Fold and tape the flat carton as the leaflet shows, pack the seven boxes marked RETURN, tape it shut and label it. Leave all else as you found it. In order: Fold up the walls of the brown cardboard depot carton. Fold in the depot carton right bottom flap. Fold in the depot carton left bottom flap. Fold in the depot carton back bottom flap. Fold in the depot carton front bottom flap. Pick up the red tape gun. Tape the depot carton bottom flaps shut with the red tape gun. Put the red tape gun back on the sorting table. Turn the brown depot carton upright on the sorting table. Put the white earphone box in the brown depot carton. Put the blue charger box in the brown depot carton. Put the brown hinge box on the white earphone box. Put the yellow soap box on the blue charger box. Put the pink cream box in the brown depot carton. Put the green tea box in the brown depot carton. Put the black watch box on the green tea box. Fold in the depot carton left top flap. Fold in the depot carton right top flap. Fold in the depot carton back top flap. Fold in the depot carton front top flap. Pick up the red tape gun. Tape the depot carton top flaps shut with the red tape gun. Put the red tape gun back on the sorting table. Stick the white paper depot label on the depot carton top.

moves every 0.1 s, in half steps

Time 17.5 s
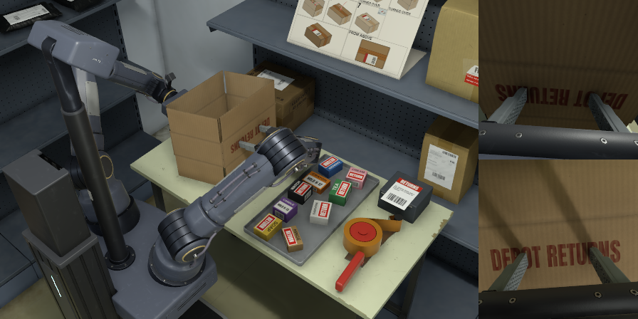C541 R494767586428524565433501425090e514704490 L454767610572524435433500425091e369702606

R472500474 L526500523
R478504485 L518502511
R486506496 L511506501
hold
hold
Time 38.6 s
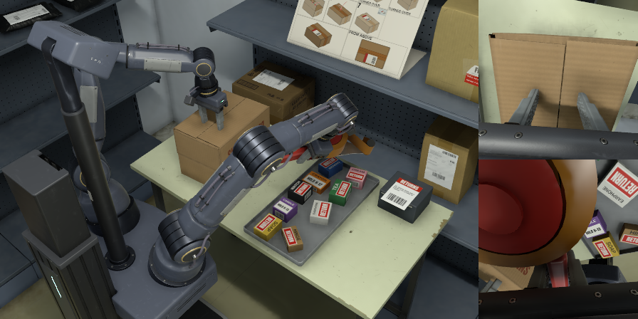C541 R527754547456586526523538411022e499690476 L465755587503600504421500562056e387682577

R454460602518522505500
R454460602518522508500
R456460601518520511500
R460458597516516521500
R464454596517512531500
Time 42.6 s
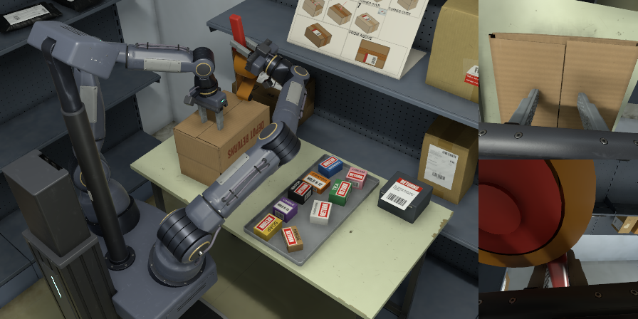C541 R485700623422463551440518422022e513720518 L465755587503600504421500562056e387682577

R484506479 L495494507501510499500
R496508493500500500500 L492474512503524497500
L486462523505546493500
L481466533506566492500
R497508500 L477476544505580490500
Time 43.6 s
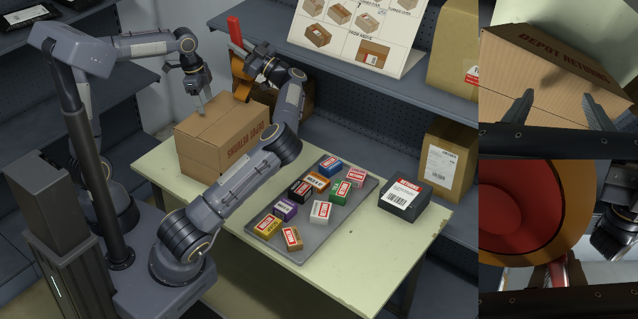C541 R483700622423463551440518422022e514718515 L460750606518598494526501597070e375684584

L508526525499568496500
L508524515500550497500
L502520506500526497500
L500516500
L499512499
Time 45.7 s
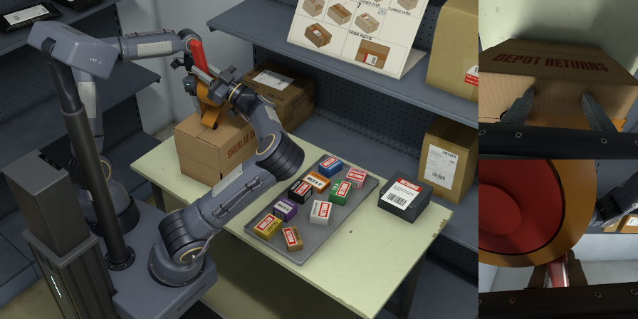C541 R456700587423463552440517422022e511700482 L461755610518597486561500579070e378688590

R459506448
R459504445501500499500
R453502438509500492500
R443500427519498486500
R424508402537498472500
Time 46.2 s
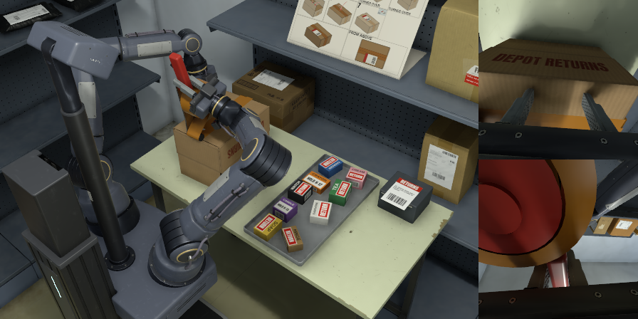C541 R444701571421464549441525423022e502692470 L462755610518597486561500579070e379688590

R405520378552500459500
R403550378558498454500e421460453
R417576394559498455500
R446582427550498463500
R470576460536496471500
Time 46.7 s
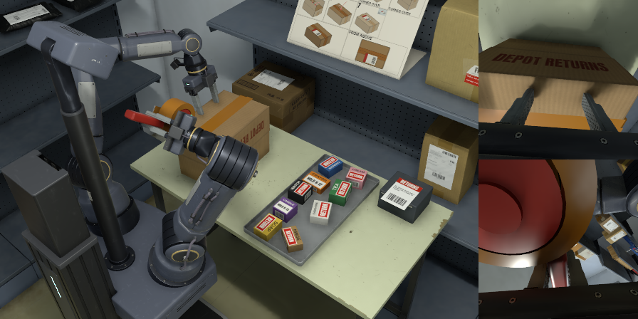C541 R423716543410476535460576449022e487684460 L462755610518597486561500579070e379688590

R495556491524496482500
R510534515510500491500
R509526516
R506526510503502497500
R507528507
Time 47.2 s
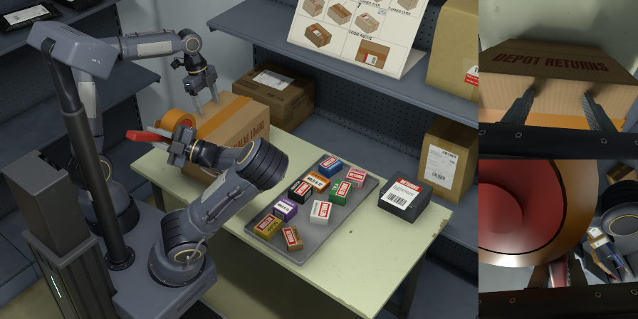C541 R423727543408478531465582454022e502693468 L462755610518597486561500579070e379688590

R508522512501502499500
R521490530487502509500
R538456549472502520500
R542450554469502525500
R535460546476502521500
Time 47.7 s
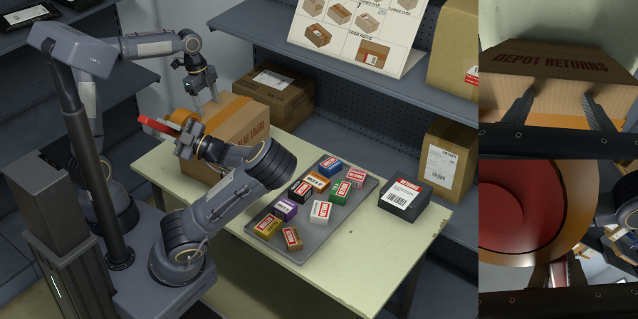C541 R429723552411472537454564438022e506695471 L462755610518597486561500579070e379688590

R522474528487502512500
hold
hold
hold
R487484461514500495500
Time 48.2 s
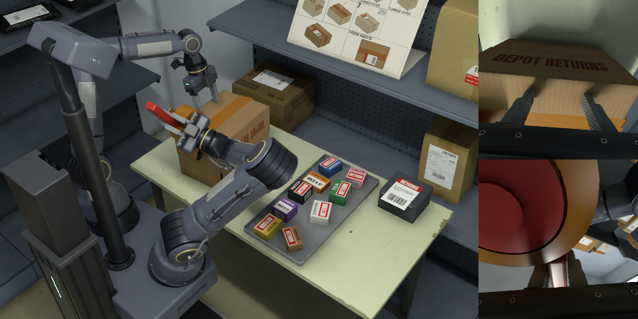C541 R432721555413469539450555433022e507696472 L462755610518597486561500579070e379688590

R479472422522496494500
R499476408519494494500
R532486410517496493500 L494508500500502500521
R555496414516496491500 L486490505496502496500
R567504416515494487500 L475472514489500488500
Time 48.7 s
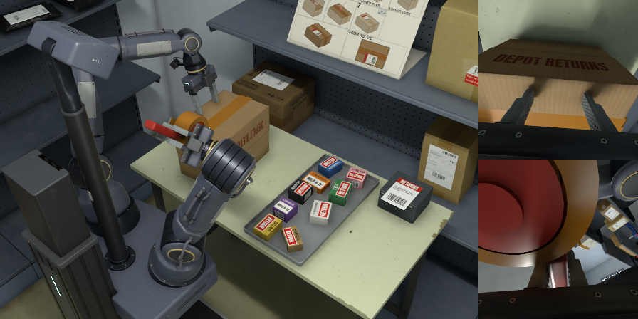C541 R437717533411469533455568442022e480682457 L460754610519597485561501579070e377688590

R573516422511490479500 L469474519483498478500
R574530427506486473500 L465490518479500470500
R575546434501482467500 L466504516476500467500
R576558441498480462500 L472508514475500469500
R580568445496478456500e554526479 L480512510475500469500
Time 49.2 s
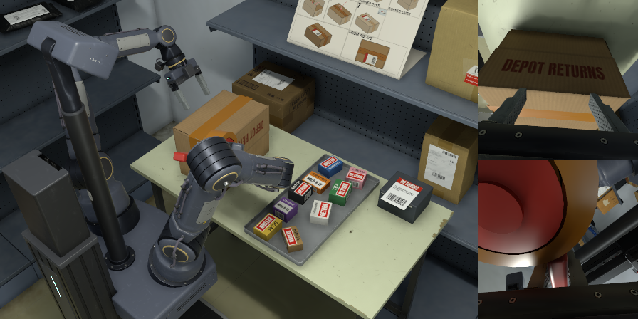C541 R458727514402493520482578440022e477681456 L452752615543584467561500579091e364688590

R580572448494476454500e555528478 L488518505476500470500
R582576448496476453500 L494522500476500470500
R587576447494476451500 L497524497476500467500
R585574448493478453500 L498526494475500469500
R587572450493478453500 L498526494476500470500e475546544
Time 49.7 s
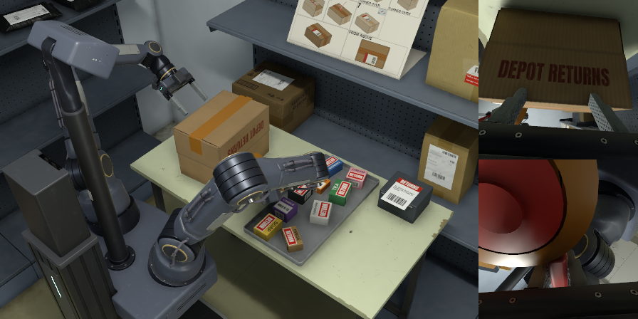C541 R481748500406535498528571435022e490688452 L451758616564558450561500579091e358695597

R592572450493478453500 L499526496476500470500e475552547
R594566452493482456500 L499526496478500469500
R595562453493486458500 L500528494480500472500
R598558456494488460500e527522492 L500530494483500478500
R603554457492490461500e529526490 L503538492487500485500
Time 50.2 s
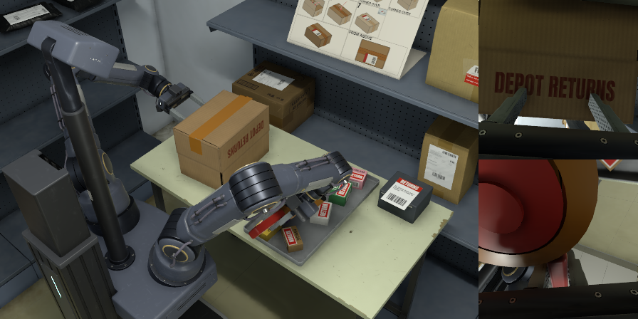C541 R507766488428567480561548437022e498694450 L451766615576528441561500579091e352710609

R603550459492492464500 L508538491493500493500
R606550460492494464500 L505526493
R606548460495494464500
R606546460495494464500 L499500499
R603546462494496466500
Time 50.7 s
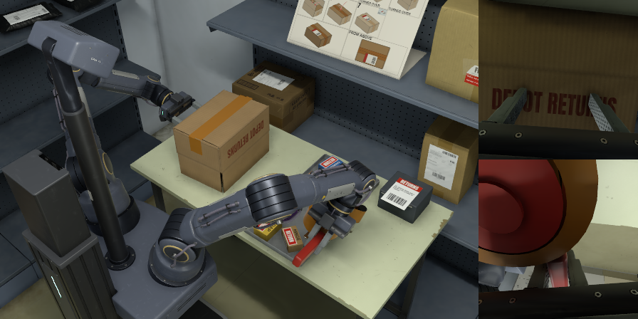C541 R535780477453583471576521438022e506701449 L452772613577524441561500579091e352715612

R603548462494496466500e529532496
R596552466495494467500e530536495
R570564483497496476500
R541574501499498487500
R521564506
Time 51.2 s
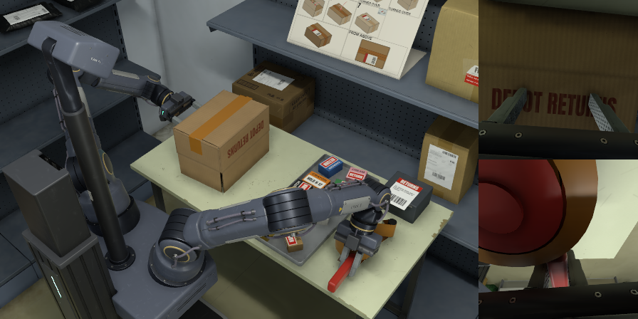C541 R556798470473589464580501440022e515711449 L452772613577524441561500579091e352715612

R508542503502500496534
R497520497
hold
R499506499
hold
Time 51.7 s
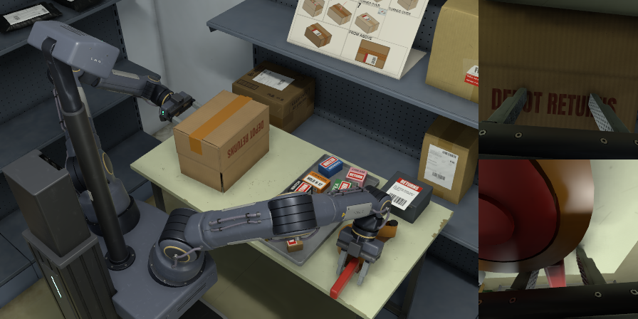C541 R558802471475590465580499440052e517714449 L452772613577524441561500579091e352715612

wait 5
L497498500
hold
hold
hold
R499470523503498500500
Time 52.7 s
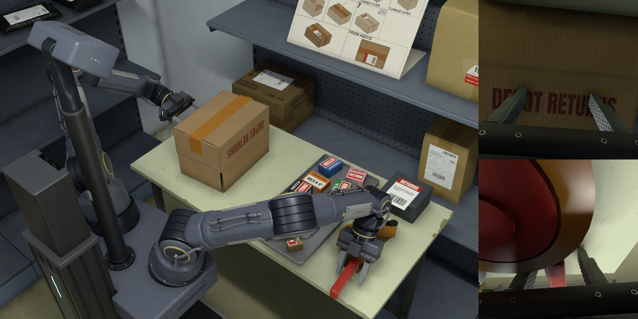C541 R558802471474590465580500440056e517714450 L452772614577524441561500579091e352715612

R500438548507496502535e493484514
R487430567514492501500e488478511
R468448579522488504500
R455460588528484505500
R449466596532482503500
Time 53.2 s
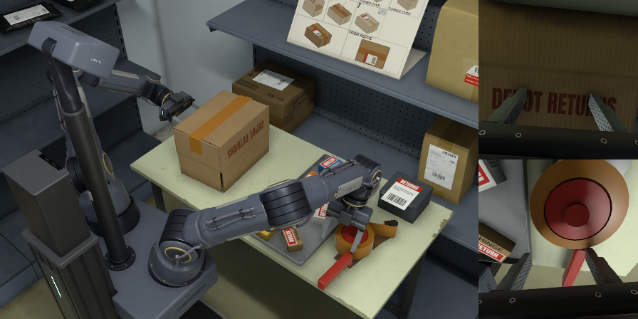C541 R551787492475595480586512451085e513708452 L452771614577524441561500579091e352715612

R446470596532482503500e489484499
R445470597531482505500e493492498
R443470599532482506500e496494501
R443468599534482505500e498496504
R445468594532482503500e501500504
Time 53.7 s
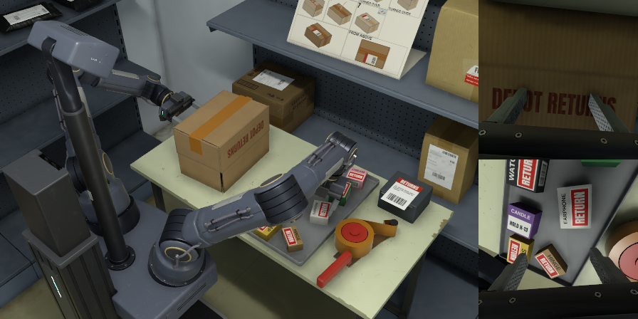C541 R536779519473596504592528473090e510704453 L452772614577524441561500579091e352715612

R445468594534482505500e507504507
R443466596532482506500e512508511
R445466594532482506500e518514514
R443468596534482505500e520518517
R445468594534482505500e521520521
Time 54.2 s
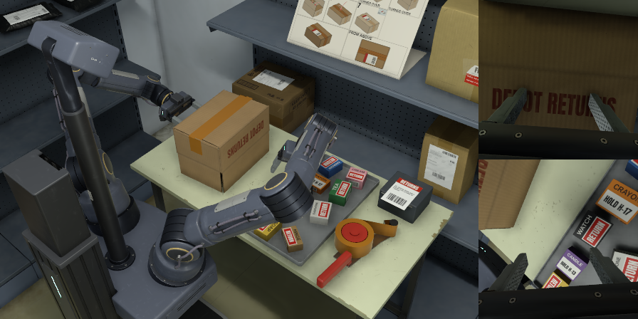C541 R520770546465590527593536500090e514707456 L452772614577524441561501579091e352715612

R446468590534482505500e526526523
R447470587537480505500e530534522
R448476580542476505500e535546515
R453484571548474506500e541562507
R457490560555470508500
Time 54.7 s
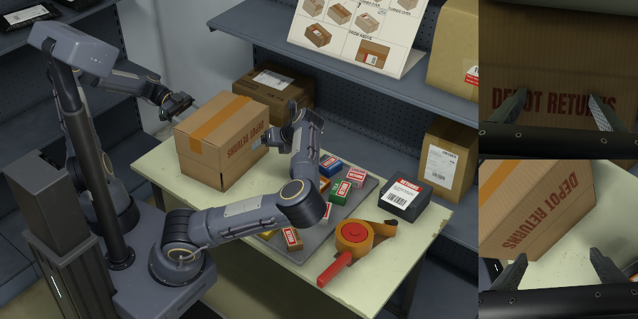C541 R506764568452572550587534534090e522718461 L452771614577524441561500579091e352715612

R459496553562466509500
R462502544566464511500
R465504536565464510500
R467508529559468506500
R469516525548472506500
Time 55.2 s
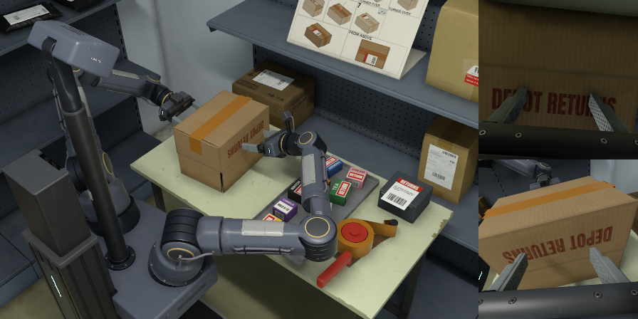C541 R497766579428533561567508574090e533752465 L452772614577524441561500579091e352715612

R473528521532482503500
R479534516518490503500
R488522505508496501500
hold
R499500499500500500500
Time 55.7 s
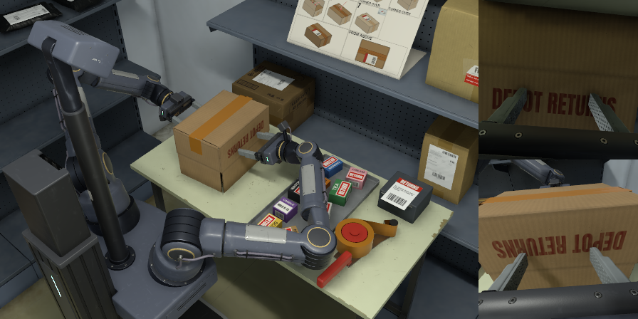C541 R493771582424524560561499579090e534767470 L452772614577524441561500579091e352715612

hold
hold
R494498502 L506500495
R488498508 L510500491
R488498508 L509498489
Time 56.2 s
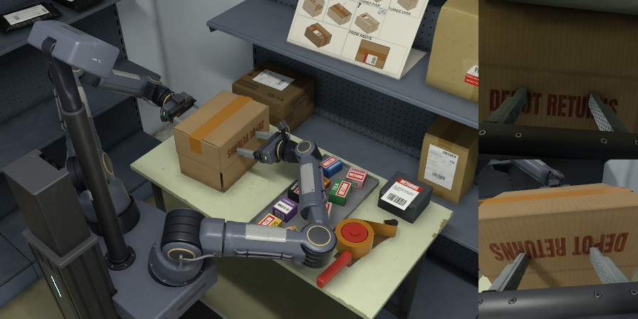C541 R492771584423524560561500579090e534767471 L454772613577524441561501579091e353715613

R491498505 L506498492
hold
hold
R491488502497500503500 L506486492496500501500
R490474501492500509500 L506472492490500504500
R489452499482502524500 L505450490472500511500
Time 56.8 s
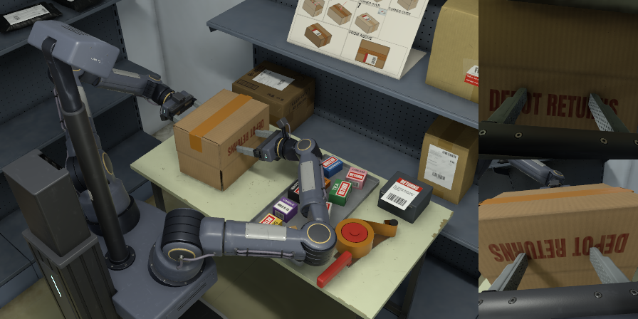C541 R492769584423523559561504579090e534765471 L454769613576523440561505579091e353714612

R487436498469504541500e502478511 L505436488453500520500
R487436498460506551500 L505436488440498526500
R486450496457508554500 L504448486437494529500
R486466496454510554500 L504462489436492530500
R487478498454512554500 L504478489437492532500
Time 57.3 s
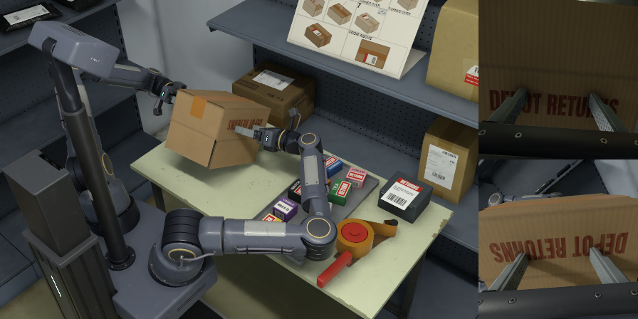C541 R490755582419508558552557564090e534759470 L453756611575508434551557564091e355711610

R489492499453514552500 L505492490438490533500
R487502498453514552500 L505500490440488535500
R489512496452516551500 L505512490442486538500
R490520498450516549500 L503520492442486540500
R490524498450516547500e496482477 L505524493445484541500
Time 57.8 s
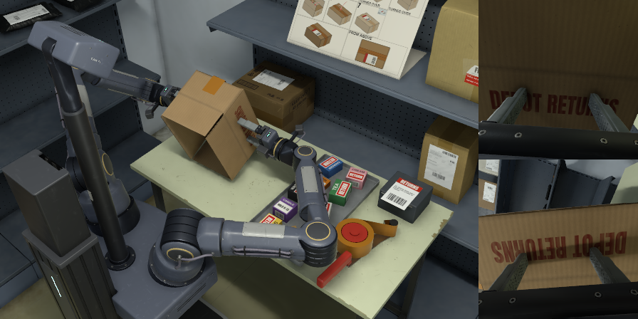C541 R490757581427499568520595524090e533756463 L453757611581498441520595523091e355710610

R492524499448518546500e495474483 L505526493445484543500
R492520499448514544500 L505522493446490545500
R492516499448508544500 L506518495449494545500
R491512502448506544500 L507512496449496545500
R493506504446506542500 L507508496449498545500
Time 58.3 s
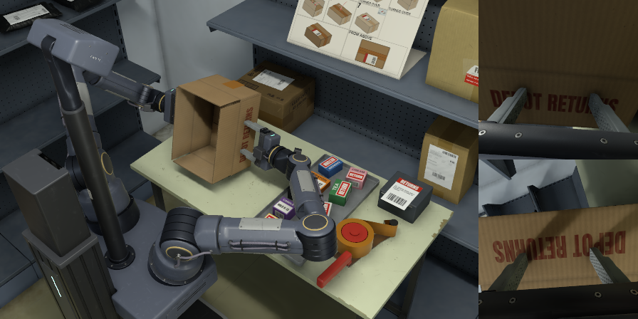C541 R490763581434506575479594474090e532744460 L453763611586505449479594474091e358705608

R496510504445504543500 L510512496449498548500
R496518504446504545500 L510518496449498548500
R497526505446504542500 L509524498450500547500
R495534507445504543500 L509534498449500548500
R495546507446504542500e495480542 L510546499452500548500
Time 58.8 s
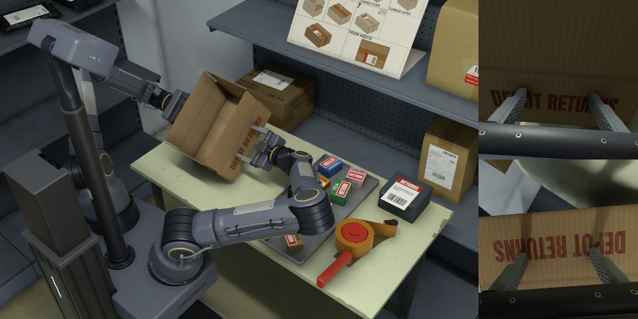C541 R491770582433517572445554436090e529729467 L454770613582517445445554436091e365704609

R497554505445504541500e499492547 L511556498452500548500
R497560505448502538500 L511560498455500545500
R497560505455502534500 L509560498462500539500
R494548505470500524500 L507548496473500527500
R493528504485500513500 L506528495485500513500
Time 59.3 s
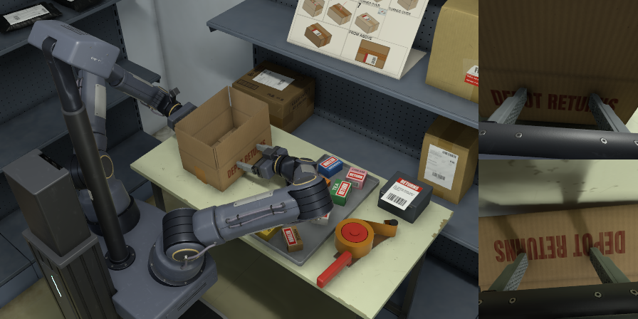C541 R492784582428524565434506425090e530730478 L456785614574524437434506425091e374713615

R491514502494500505500 L506514492494500505500
R493508501 L505508493
R497502500 L500506497
R502500496 L496502501
R506490492 L493490507
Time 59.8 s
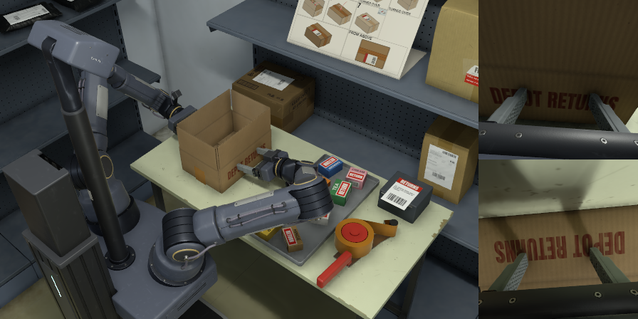C541 R492787582427524564434500425090e530731478 L455788614573524436434500425091e375715616

R509480489 L490478509
R503482492 L491484505
hold
L499498499
hold
hold
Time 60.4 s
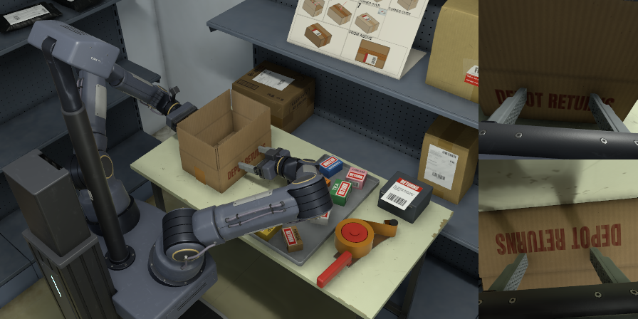C541 R493784581427524564434500425090e529729477 L454785615573524436434500425091e374713615

hold
R501498499 L500498497
hold
R500500497
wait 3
R512468487495500494490
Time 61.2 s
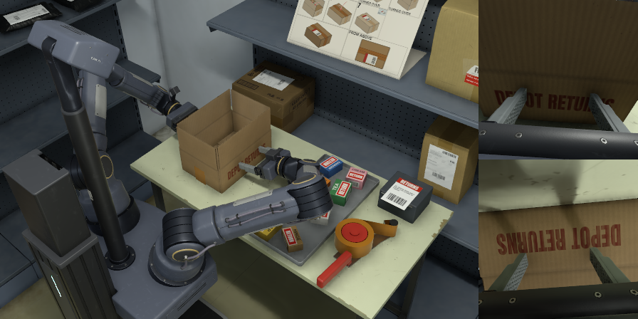C541 R493785581427524564434500425090e529729477 L454785615573524436434500425091e374713615

R527440476488500487500
R534444470479500476500
R540462467471500467500
R545468466466500461500
R546470465463500458500
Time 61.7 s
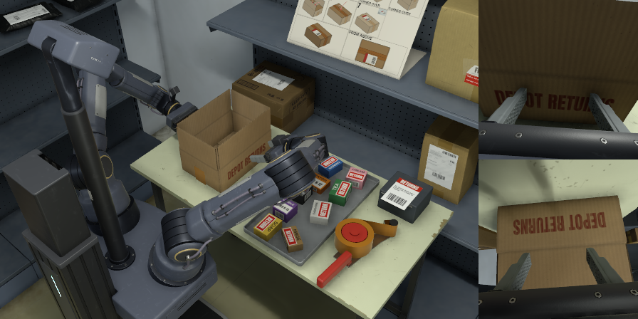C541 R502773574435550557434500425080e515704475 L454785615573524436434500425091e374713615

R551470461463500458500
R555470457463500458500
R561470451463500458500e461466510
R566468447463500458500e468476509
R570466443463500458500
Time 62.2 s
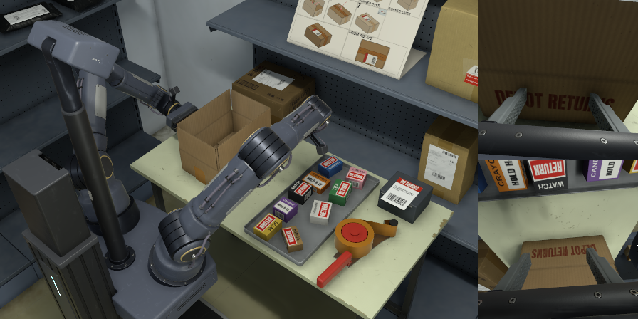C541 R520764561467590530434500425080e502691477 L454785615573524436434500425091e374713615

R573466441463498458500
R579466438461498459500
R573468441464500462500
R545480463479500476500
R515492487
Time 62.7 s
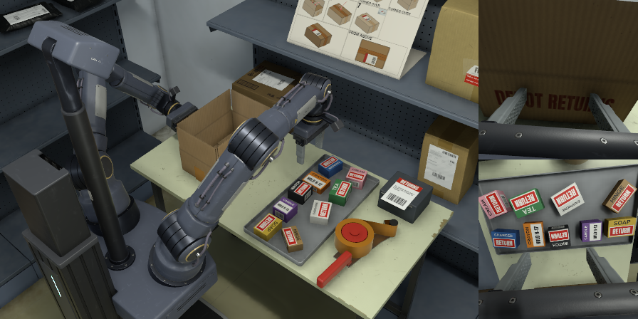C541 R538755546499600501433500425080e497688480 L454785615573524436434500425091e374713615

R500500497499498499500
hold
R499506496499496499509
R509538476496484496500
R518572454494472490500
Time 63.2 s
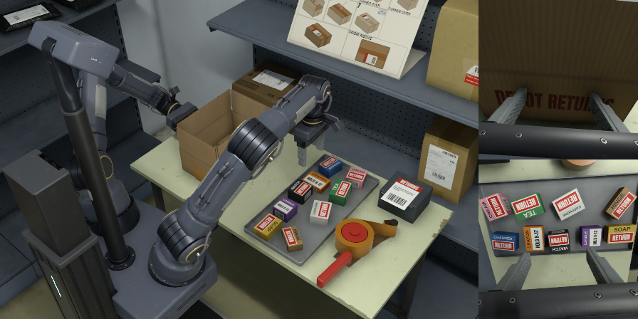C541 R539759544501600498438500422080e497688480 L454785615573524436434500425091e374713615

R523586445494464490500
R520584447495464491500
R519584449498464494500e517510480
R519580452497466497500
R510548469499480499500
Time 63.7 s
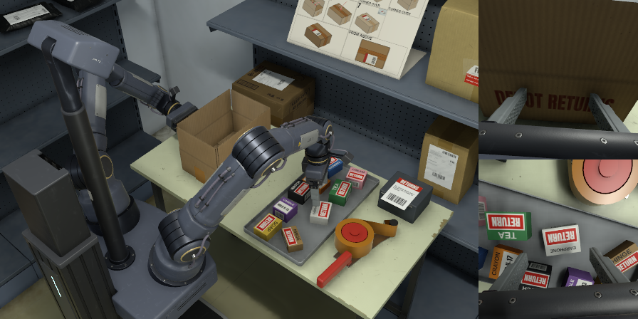C541 R545783530509599496468499405089e500690474 L454785615573524436434500425091e374713615

hold
hold
R499498499500500500500
hold
R499502499
R499520501
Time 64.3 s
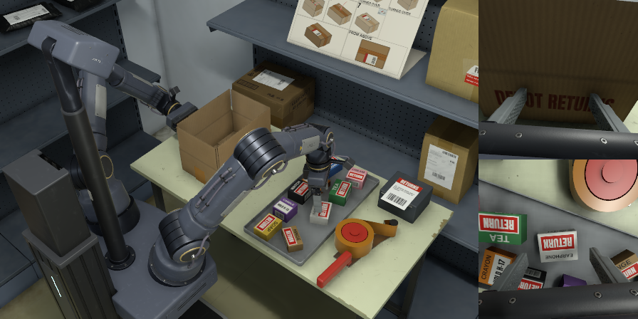C541 R546785529510599496470499405089e500690474 L454785615573524436434500425091e374713615

R499542501
R500552500
R499550499
R499540499
R499530499
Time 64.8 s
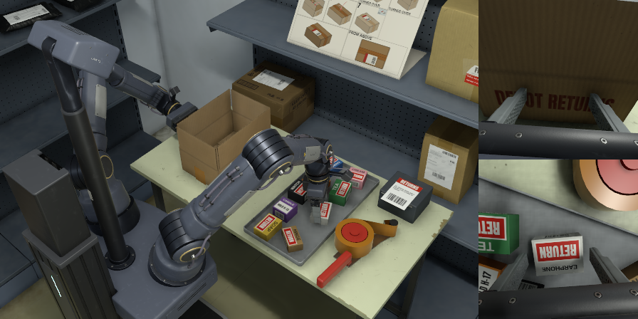C541 R546797529510599496470499405089e505694477 L454785615573524436434500425091e374713615

R499514499
hold
hold
R500498500500500500477
hold
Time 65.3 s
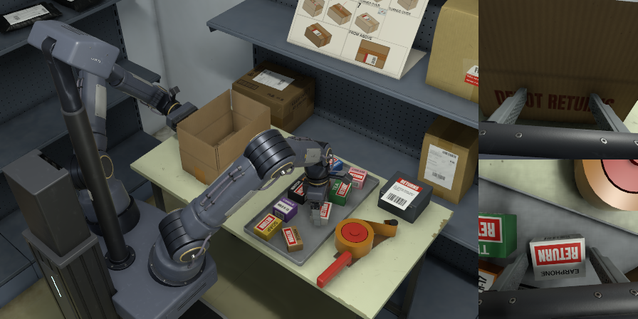C541 R546799529510599496470499405089e506695478 L454785615573524436434500425091e374713615

R499500499
hold
hold
hold
hold
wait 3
